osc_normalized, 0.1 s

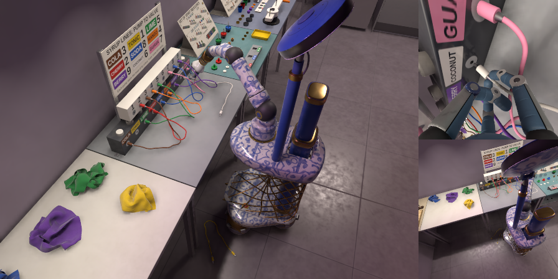R 660 -292 913, 59 22 -78, -81 22 -55, 18, tips 0 28 100, 9 6 147, -11 6 147. Base. Camera -143 1226 2169, 27 -62 -74, -92 -39 -1

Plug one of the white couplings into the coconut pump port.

[0.016, 0.003, 0.001, 0.000, 0.000, 0.000, 0.95, 0.000, 0.000, 0.000, 0.000, 0.000, 0.000, 0.000, 0.000, 0.000, 0.000, 0.000, 0.000]
